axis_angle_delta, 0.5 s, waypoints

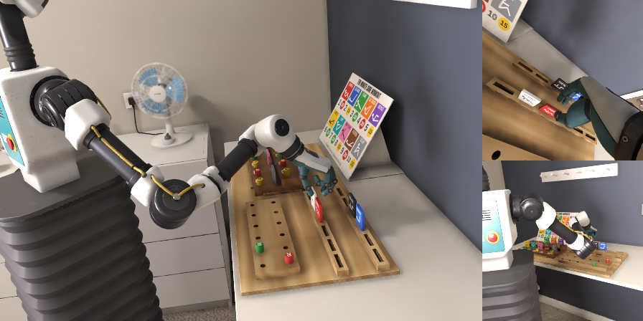R 473 -525 1015, 0 0 -100, 76 -65 0, 20, tips 14 29 125, 23 64 125, 6 64 125, -10 40 66, -22 39 59. Base. Camera -342 -1178 1574, 60 70 -39, 72 -68 -12

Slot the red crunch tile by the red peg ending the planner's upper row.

position: 0.2 0.0 -1.9; gripper: 2.0; thumb: 0.0 0.0 0.0; index: 0.0 0.0 0.0; middle: 0.0 0.0 0.0; ring: 0.0 0.0 0.0; little: 0.0 0.0 -0.1
base: 0.0 0.0 0.0
